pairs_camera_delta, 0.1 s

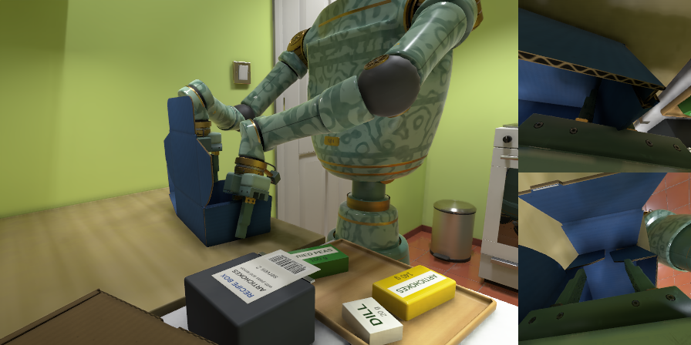R -154 18 849, 2 98 21, 84 -13 52, 69. L -48 123 679, -21 97 -10, 56 4 -83, 27. Base. Camera 279, -3 -98 -20

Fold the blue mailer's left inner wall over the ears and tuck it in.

R: position x=+0 y=-9 z=-1 rotation rx=-0.4 ry=+1.5 rz=+0.4 grip=+2 | L: position x=+0 y=+14 z=+0 rotation rx=-1.9 ry=-1.2 rz=+0.1 grip=-2 | base forward=+0 left=+0 turn_left=+0.0
